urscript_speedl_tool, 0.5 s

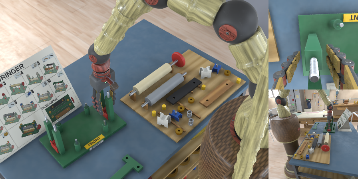R -163 1166 1058, -1 100 -2, -75 -1 -66, 59. Base. Camera 2110, -3 71 70, 100 4 0

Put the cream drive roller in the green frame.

speedl(in_tool([0.002, 0.004, -0.218, 0.00, 0.00, 0.00]), a=5)
rq_move(141)
set_base([0.000, 0.000, 0.000])
